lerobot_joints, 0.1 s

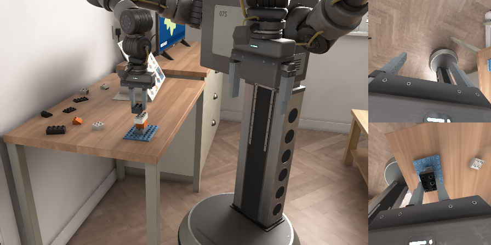R joints 106 25 -114 129 -69 1 -29, 407 -177 114, 0 -1 -100, 64 -77 1, 30. L joints -35 136 44 113 -73 32 149, 459 372 307, 0 0 -100, 0 -100 0, 110. Torso joints 667. Base. Camera 952 759 516, -58 -72 -40, -79 62 2
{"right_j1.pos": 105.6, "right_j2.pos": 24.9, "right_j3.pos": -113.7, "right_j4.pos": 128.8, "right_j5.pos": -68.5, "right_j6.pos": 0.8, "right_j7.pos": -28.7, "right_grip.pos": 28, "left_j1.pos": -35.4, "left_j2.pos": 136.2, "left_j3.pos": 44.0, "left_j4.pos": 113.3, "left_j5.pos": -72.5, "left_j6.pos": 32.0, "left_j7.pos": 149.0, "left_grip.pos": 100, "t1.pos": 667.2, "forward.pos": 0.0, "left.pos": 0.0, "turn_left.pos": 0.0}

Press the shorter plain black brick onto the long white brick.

{"right_j1.pos": 104.2, "right_j2.pos": 24.5, "right_j3.pos": -114.0, "right_j4.pos": 128.2, "right_j5.pos": -68.1, "right_j6.pos": -1.0, "right_j7.pos": -29.4, "right_grip.pos": 0, "left_j1.pos": -35.4, "left_j2.pos": 136.1, "left_j3.pos": 44.0, "left_j4.pos": 113.3, "left_j5.pos": -72.5, "left_j6.pos": 32.0, "left_j7.pos": 149.0, "left_grip.pos": 100, "t1.pos": 667.3, "forward.pos": 0.0, "left.pos": 0.0, "turn_left.pos": 0.0}
